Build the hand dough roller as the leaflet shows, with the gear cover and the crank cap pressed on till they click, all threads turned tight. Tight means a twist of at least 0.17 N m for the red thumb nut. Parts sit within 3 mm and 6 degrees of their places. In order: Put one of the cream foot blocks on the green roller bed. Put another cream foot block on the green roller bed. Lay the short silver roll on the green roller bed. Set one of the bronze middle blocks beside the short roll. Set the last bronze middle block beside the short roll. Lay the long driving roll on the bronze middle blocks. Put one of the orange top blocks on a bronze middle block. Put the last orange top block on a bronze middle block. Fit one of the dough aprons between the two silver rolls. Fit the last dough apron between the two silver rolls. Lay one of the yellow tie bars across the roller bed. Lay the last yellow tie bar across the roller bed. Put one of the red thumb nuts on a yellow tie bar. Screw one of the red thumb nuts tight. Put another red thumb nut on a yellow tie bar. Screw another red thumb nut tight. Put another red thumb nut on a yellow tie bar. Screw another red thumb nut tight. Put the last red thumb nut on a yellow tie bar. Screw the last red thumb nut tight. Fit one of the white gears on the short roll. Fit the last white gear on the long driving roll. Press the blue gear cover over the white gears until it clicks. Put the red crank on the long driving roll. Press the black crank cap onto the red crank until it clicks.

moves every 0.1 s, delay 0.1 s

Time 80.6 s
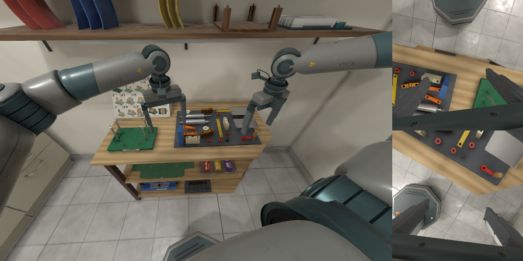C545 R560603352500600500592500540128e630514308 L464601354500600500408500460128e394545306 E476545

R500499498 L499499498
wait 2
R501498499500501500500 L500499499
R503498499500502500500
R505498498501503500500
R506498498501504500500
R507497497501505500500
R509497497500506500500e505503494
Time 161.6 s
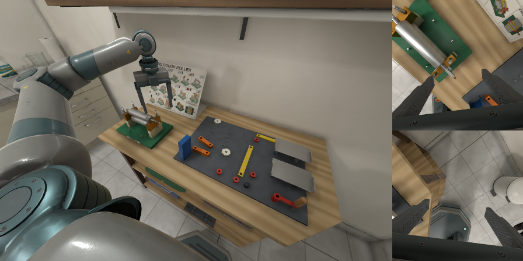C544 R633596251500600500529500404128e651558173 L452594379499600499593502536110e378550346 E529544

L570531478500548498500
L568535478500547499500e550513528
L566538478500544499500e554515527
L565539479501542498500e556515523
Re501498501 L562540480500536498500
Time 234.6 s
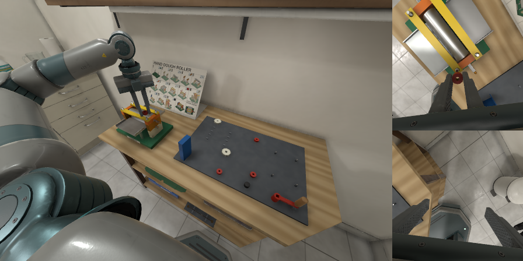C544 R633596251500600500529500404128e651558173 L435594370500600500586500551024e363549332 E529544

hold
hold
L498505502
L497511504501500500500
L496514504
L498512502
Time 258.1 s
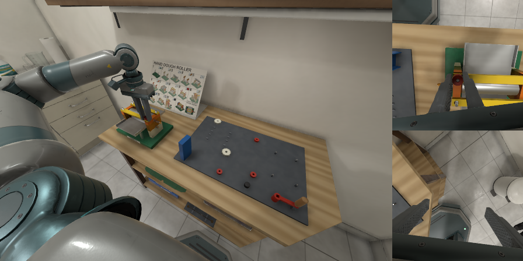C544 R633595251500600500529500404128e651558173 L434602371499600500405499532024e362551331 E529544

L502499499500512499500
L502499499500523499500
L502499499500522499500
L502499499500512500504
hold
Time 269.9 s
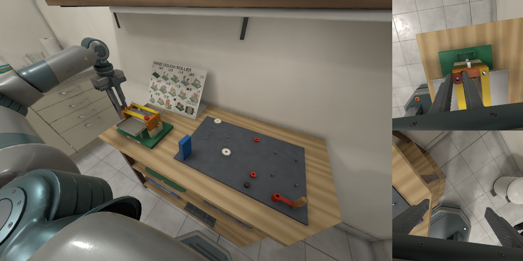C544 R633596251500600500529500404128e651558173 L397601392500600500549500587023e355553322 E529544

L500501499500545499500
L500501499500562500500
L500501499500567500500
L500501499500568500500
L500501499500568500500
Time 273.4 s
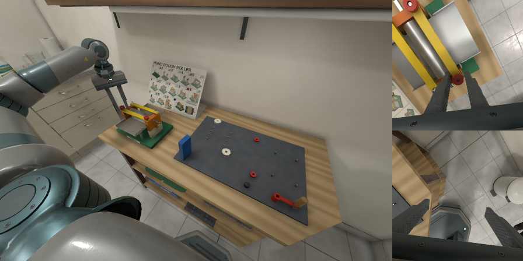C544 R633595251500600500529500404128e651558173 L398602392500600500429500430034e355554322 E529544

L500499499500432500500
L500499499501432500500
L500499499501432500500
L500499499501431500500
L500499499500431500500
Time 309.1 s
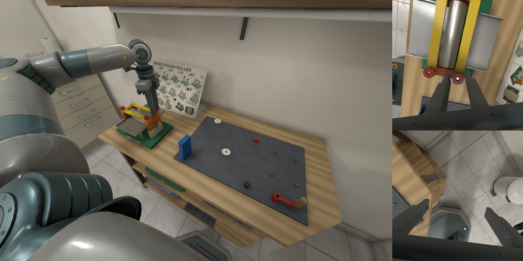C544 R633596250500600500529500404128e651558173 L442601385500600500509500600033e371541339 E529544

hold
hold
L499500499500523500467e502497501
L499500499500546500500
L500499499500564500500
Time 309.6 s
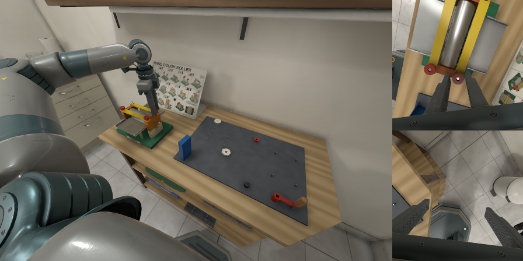C544 R633596250500600500529500404128e651558173 L442602385500600500508500600033e371541339 E529544

L500499498500568500500
L500499498500569500500e501500501
L500499499500569500500
L500499499500569500500
L500499499500569500500
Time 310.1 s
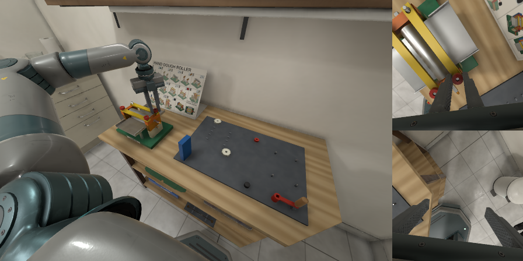C544 R633595250500600500529500404128e651558173 L442602385500600500588500547024e371541339 E529544

L500499499500568500500e501499501
L500499499500568500500
L500499498500569500500
L500499498500569500500
L500499498500569500500e501501501
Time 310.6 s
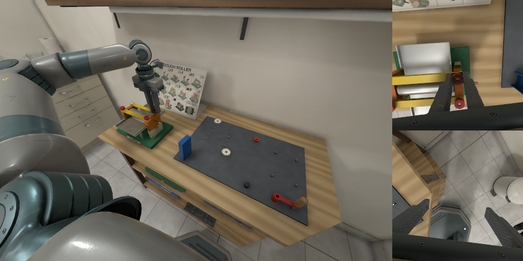C544 R633596250500600500529500404128e651558173 L442602385500600500586500449024e371542339 E529544

L500499498500569500500
L500499498500569500500
L500499498500569500500e503498502
L500499498500569500500
L500499498500569500500
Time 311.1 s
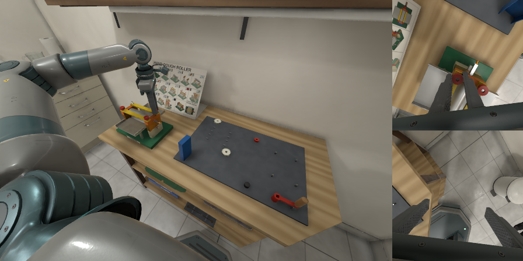C544 R633596250500600500529500404128e651558173 L442602385500600500499500400024e371543339 E529544

L500499498500569500500
L500499498500569500500
L500499498500569500500e501500501
L500499498500568500500
L500499498500568500500
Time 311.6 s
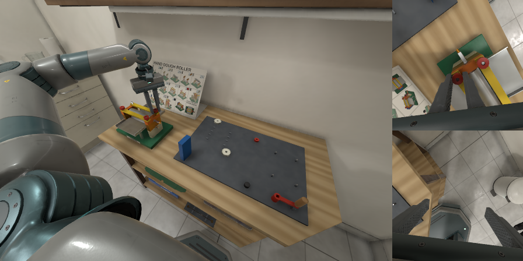C544 R633595250500600500529500404128e651558173 L442602385500600500413500450024e371543339 E529544

L500499498500569500500
L500499498500569500500e503498502
L500499498500565500500
L500499498500546500500
hold
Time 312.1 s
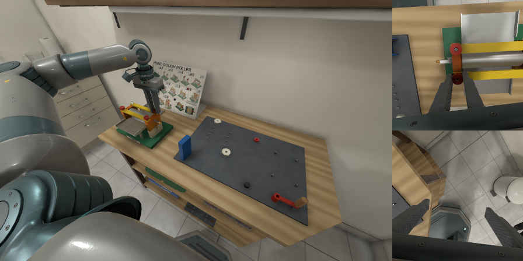C544 R633595250500600500529500404128e651558173 L442602385500600500413500549024e371543339 E529544

hold
hold
hold
L500499498500477500510
L500499498500454500500
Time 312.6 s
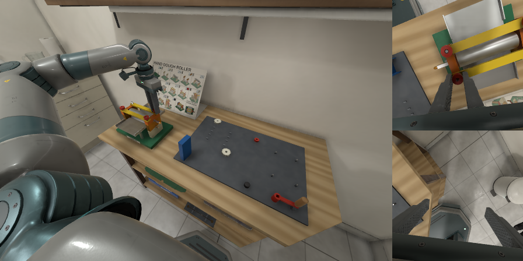C544 R633595250500600500529500404128e651558173 L442602385500600500425500566024e371543339 E529544

L499499499500436500500
L499499499500432500500e502496501
L499499499500431500500
L500499499500431500500
L500499499500431500500
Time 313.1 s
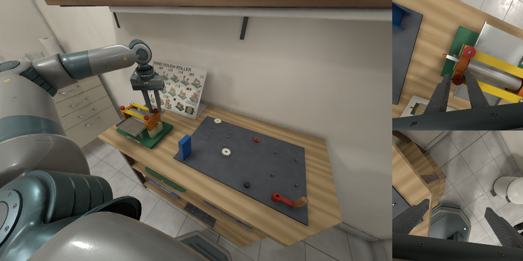C544 R633595250500600500529500404128e651558173 L442602385500600500401500488034e371543339 E529544

L500499499500431500500
L499499499500431500500e500499500
L499499499500432500500
L499499499500432500500
L500499499500432500500e500498500
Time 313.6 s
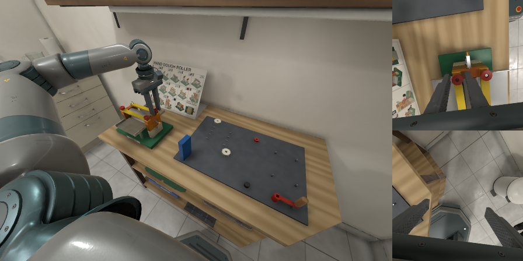C544 R633595250500600500529500404128e651558173 L442602385500600499461499408034e371543340 E529544

L500499499501431500500
L500499499501431500500
L500499499501431500500e501496500
L499500499500431500500
L500499500500431500500
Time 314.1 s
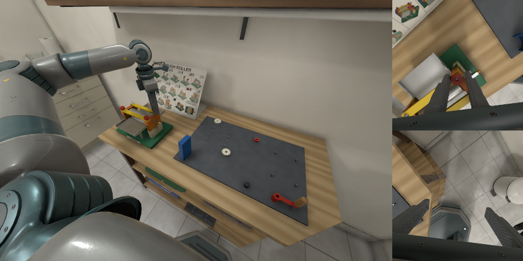C544 R633596250500600500529500404128e651558173 L442602385500600500559500419034e371543339 E529544

L500499500500431500500
L500499499500432500500
L499499499501432500500e501496500
L499499499501432500500
L500499499500431500500
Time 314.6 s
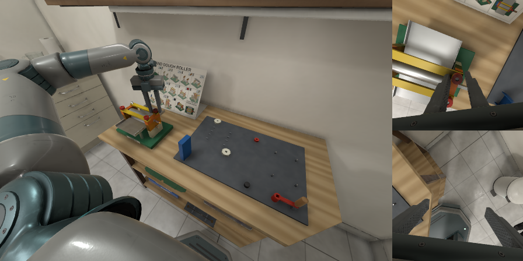C544 R633595250500600500529500404128e651558173 L442602385500600500600500510034e371542339 E529544

L500499499500431500500
L500499499500431500500
L499499499500431500500e502496501
L499499499500435500500
L499499499500454500500
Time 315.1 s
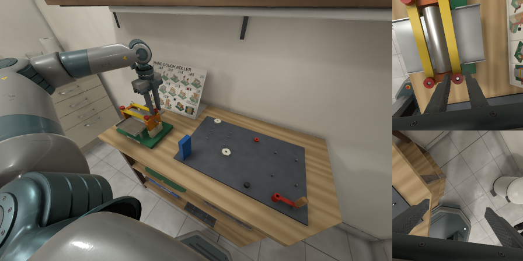C544 R633595250500600500529500404128e651558173 L442602385500600500542500591034e371541339 E529544

hold
hold
L500500499500499500500
hold
L500499499
L499499499500504500466
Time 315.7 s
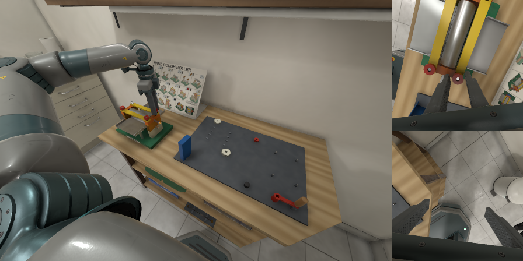C544 R633596250500600500529500404128e651558173 L442602385500600500502500600034e371541339 E529544

L499499499500523500500
L499499499500545500500
L499499498500562500500
L499499498500568500500e500499500
L500499499500569500500
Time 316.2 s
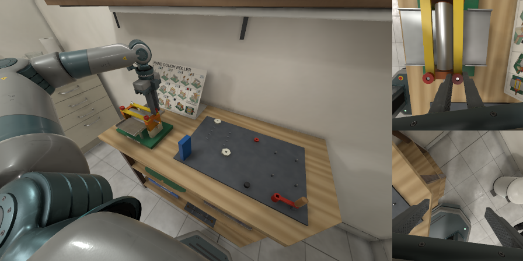C544 R633596250500600500529500404128e651558173 L442602385500600500544500590024e371542339 E529544

L500499499500569500500
L500499499500569500500
L500499499500569500500
L500499499500568500500e501500501
L500499499500568500500
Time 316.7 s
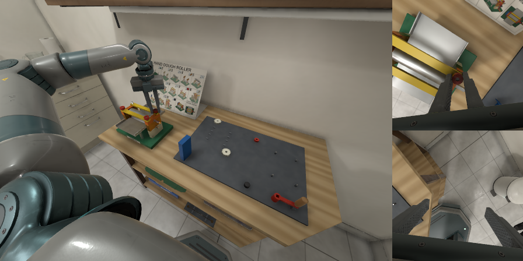C544 R633596250500600500529500404128e651558173 L442602385500600500600500508024e371542339 E529544

L500499499500569500500
L500499499500569500500e501500501
L500499499500569500500
L500499499500569500500
L500499498500569500500
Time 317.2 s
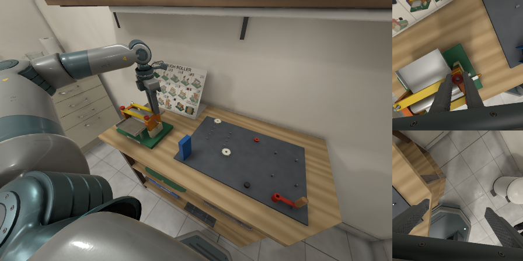C544 R633595250500600500529500404128e651558173 L442602385500600500557500418024e371542339 E529544

L500499498500569500500e503498502
L501499498500569500500
L501499498500569500500
L501499498500569500500
L501499498500569500500
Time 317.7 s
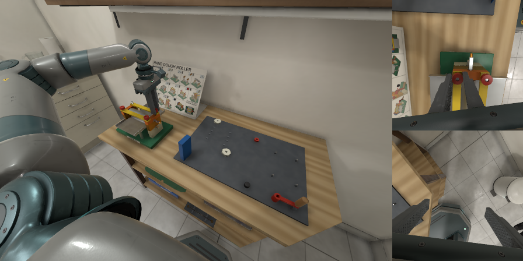C544 R633595250500600500529500404128e651558173 L442602385500600500458500409024e371542339 E529544

L500499498500569500500e501500501
L500499498500569500500
L500499498500568500500
L500499498500568500500
L500499498500569500500e500499500
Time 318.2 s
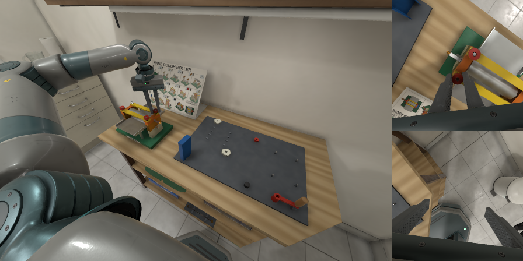C544 R633595250500600500529500404128e651558173 L442602385500600500401500490024e371543339 E529544

L500499498500565500500
L500499498500546500500
L500499498500524500500
hold
hold
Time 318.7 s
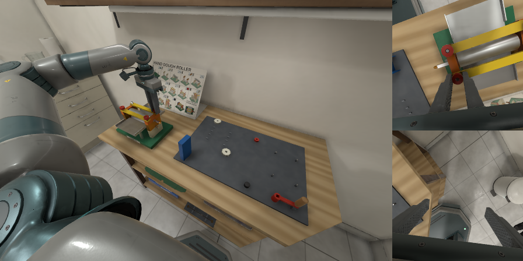C544 R633595250500600500529500404128e651558173 L442602385500600500424500565024e371543339 E529544

hold
L500499498500476500510
L499499498500453500500
L499499498500436500500
L499499499500432500500e502496501
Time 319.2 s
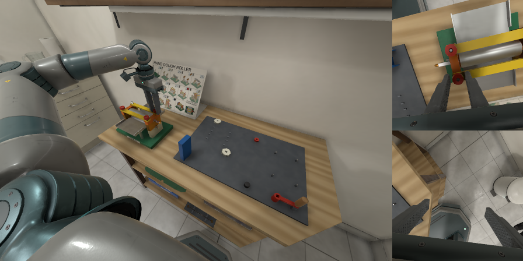C544 R633595250500600500529500404128e651558173 L442602385500600500412500547034e371544340 E529544

L500499499500431500500
L500499499500431500500
L500499499500431500500
L499499499500431500500
L499499499500431500500e500498500
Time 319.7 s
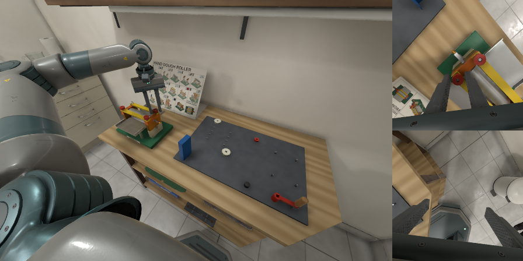C544 R633595250500600500529500404128e651558173 L442602385499600500414499449034e371543340 E529544

L499500499500432500500
L500500499501432500500
L500499499501432500500e501496500
L500499499501431500500
L500498499500431500500
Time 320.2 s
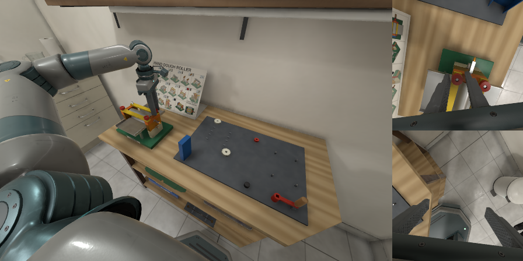C544 R633596250500600500529500404128e651558173 L442602385500600500500500400034e371543339 E529544

L500499499500431500500
L500499500500431500500
L499500499500431500500e500499500
L499499499501432500500
L499499499501432500500
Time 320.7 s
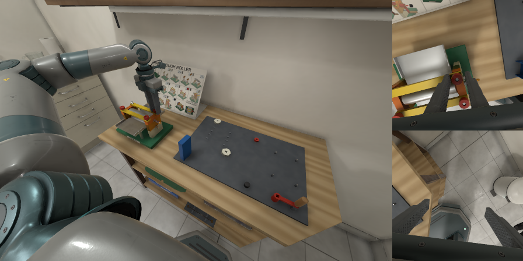C544 R633595250500600500529500404128e651558173 L442602385500600499587500450034e371542339 E529544

L500499499501432500500e501496500
L500499499500431500500
L500499499500431500500
L499499499500431500500
L499499499500431500500e500498500
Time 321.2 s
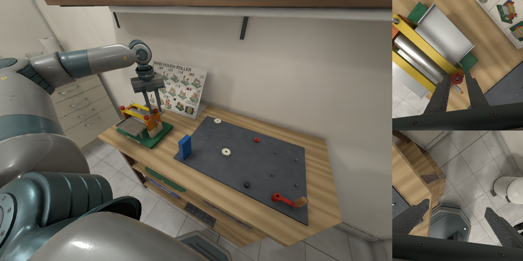C544 R633595250500600500529500404128e651558173 L442602385500600500587500549034e371541339 E529544

L499499499500431500500
L500499499500435500500
L500499500500455500500
L500499500500477500500
hold
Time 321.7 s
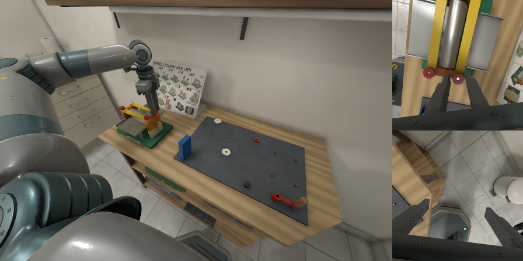C544 R633596250500600500529500404128e651558173 L442602385500600500509500600034e371541339 E529544

hold
hold
L499500499500524500494
L499500499500547500500e500499500
L499500499500565500494
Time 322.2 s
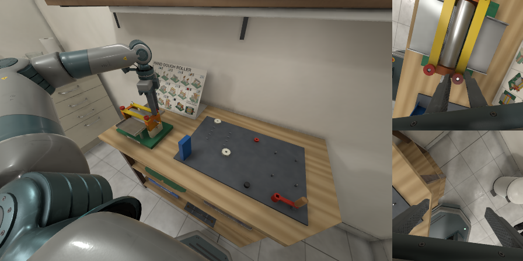C544 R633596250500600500529500404128e651558173 L442602385500600500509500600028e371541339 E529544

L500499499500570500500
L500499498500571500494
L500499498500571500500e500499500
L500499498500571500494
L500499498500571500500
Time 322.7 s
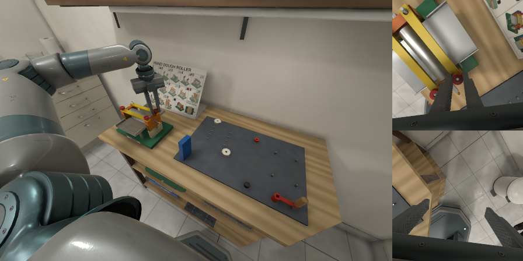C544 R633596250500600500529500404128e651558173 L442602385500600500589500545023e371542339 E529544

L500499498500571500500
L500499498500570500500e501500501
L500499498500570500500
L500499498500571500500
L500499498500571500500
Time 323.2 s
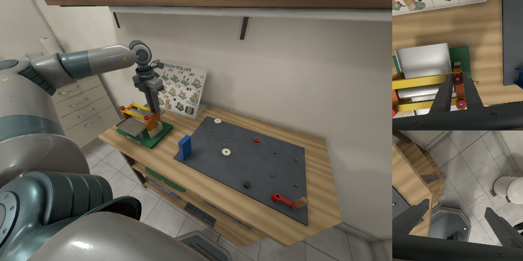C544 R633596250500600500529500404128e651558173 L442602385500600500582500443023e371542339 E529544

L500499498500571500500e501500501
L500499498500571500500
L500499498499571500500
L500499498499571500500
L500499498499571500500e501499501
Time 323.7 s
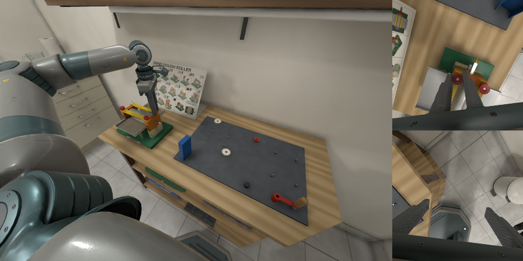C544 R633596250500600500529500404128e651558172 L442602385500600500490500401023e371543339 E529544

L500499498500571500500
L500499498500571500500
L500499498500571500500
L500499498500567501500
L500499498500547501500e503497502
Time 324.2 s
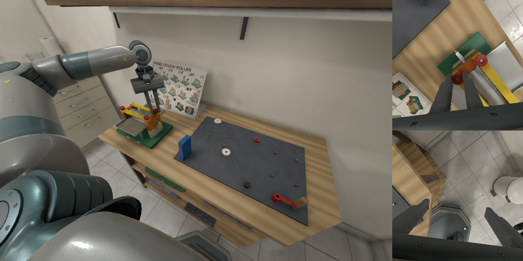C544 R633596250500600500529500404128e651558172 L442602385500600500408500461023e371544339 E529544

L500499498500525500500
L500499499500509500500
hold
hold
L500499499500514500500
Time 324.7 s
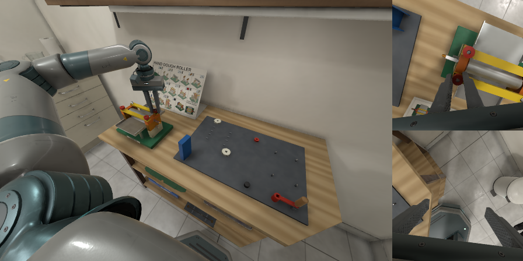C544 R633595250500600500529500404128e651558173 L442602385500600500400500501024e371543339 E529544

L500499499500524500500
L500499499500523500504
L500499499500513500500
hold
hold
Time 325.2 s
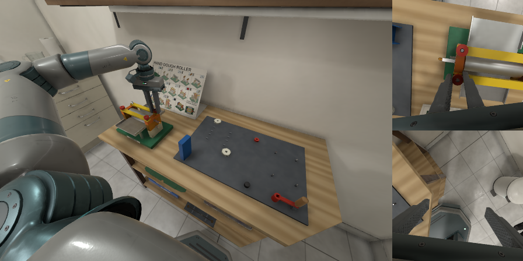C544 R633595250500600500529500404128e651558173 L442602385500600500403500523024e371543340 E529544

hold
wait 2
L500499499500513500500
L500499499500524500500
L500499499500523500500
hold
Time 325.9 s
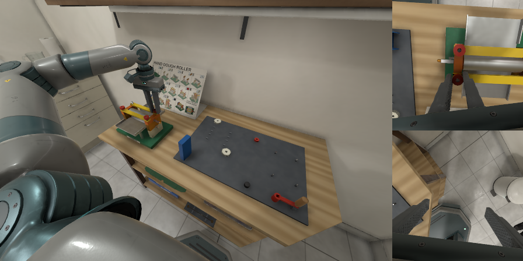C544 R633595250500600500529500404128e651558173 L442602385499600500406499535024e371543340 E529544

hold
hold
hold
L500499499500513499500
L500499499500524499500
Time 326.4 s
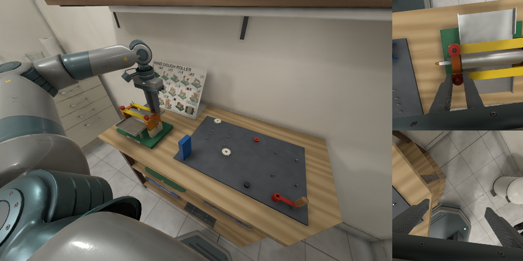C544 R633595250500600500529500404128e651558173 L442602385499600500411499546024e371544340 E529544

L500499499500522500500
L501499499500512500500
hold
hold
L501499499500502500504
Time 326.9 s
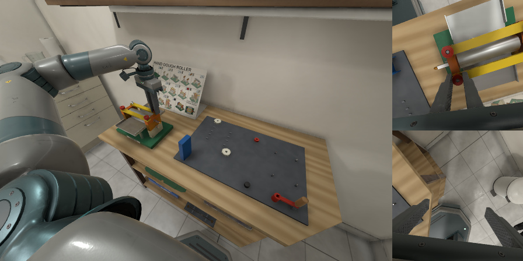C544 R633595250500600500529500404128e651558173 L442602385499600500423500564023e371544340 E529544

hold
hold
L501499499501501500514
hold
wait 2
L499497499
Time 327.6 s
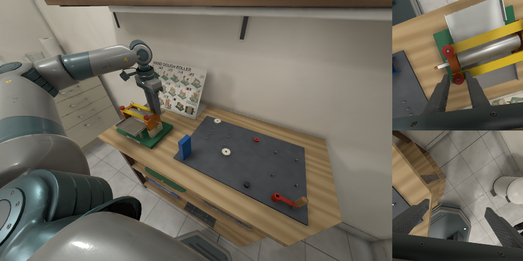C544 R633595250500600500529500404128e651558173 L442602385499600500423499564037e371544340 E529544

L500489499
L502480499500499499500
L511478498500495500500e510487507
L523483496500490500500
L541495493500483500500
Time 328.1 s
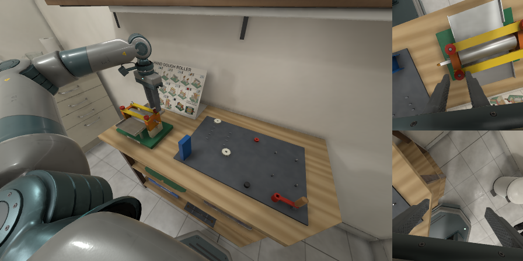C544 R633595250500600500529500404128e651558173 L444597385500600500421500562037e372543340 E529544

L555506491500475500500
L566513490500468500500e545487530
L570516489500462500500e552487531
L572517488500458499500e557487530
L572517488500454499500e559490528
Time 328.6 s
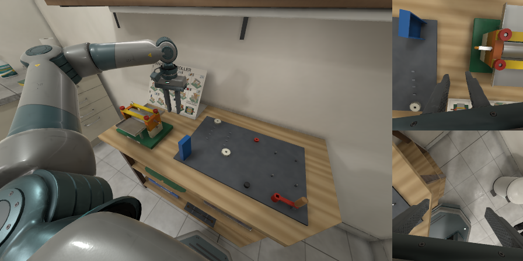C544 R633596250500600500529500404128e651558173 L470600381499600500403499523037e388536351 E529544

L572517488500451499500e562491526
L571516488500449499500e565493523
L571516488500447499500e568495520
L571517489501446499500e568496516
L571517489501446499500e570499513
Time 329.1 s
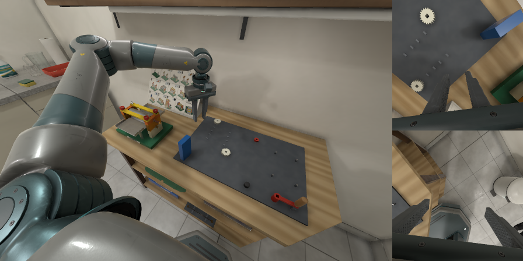C544 R633596250500600500529500404128e650558173 L501608376499600499413498450037e415532362 E529544

L571517489501446499500e571499509
L571517489501447499500
L572516490501448499500
L572516490501450499500
L572516490501452499500
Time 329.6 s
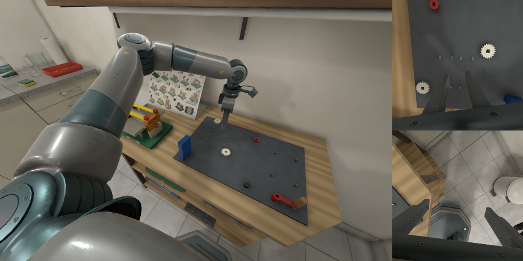C544 R633596250500600500529500404128e650558173 L532616371499600499475499403037e446532365 E529544

L571516490501456499500e573508488
L571517489501459498500
L567515490501465498500
L562514491501471499500
L547510494501480499500
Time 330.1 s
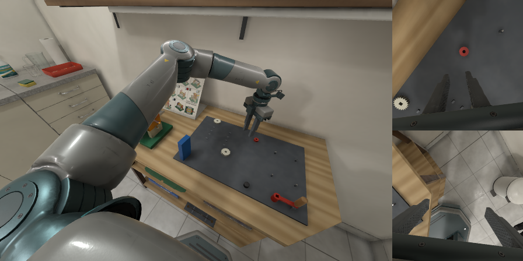C544 R633596250500600500529500404128e650558173 L563623367499600499537499407037e477535360 E529544

L532507496501487499500
L516503498
hold
hold
hold
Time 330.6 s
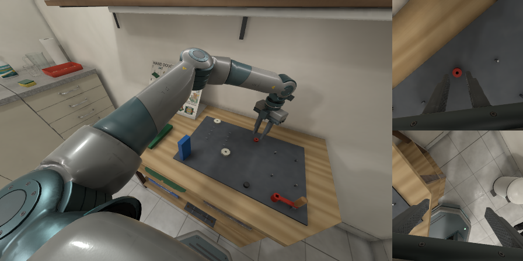C544 R632596250500600500529500404128e650558173 L574626365500600499551500414037e491539355 E529544

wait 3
L498499500
L497498500
hold
hold
L499499500
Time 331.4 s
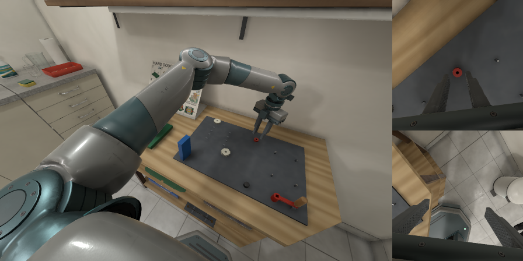C544 R633596250500600500529500404128e650558173 L574626365500600500550500414037e491539355 E529544

hold
hold
L499506500500499500510
L499513500
L498521500
L498522499
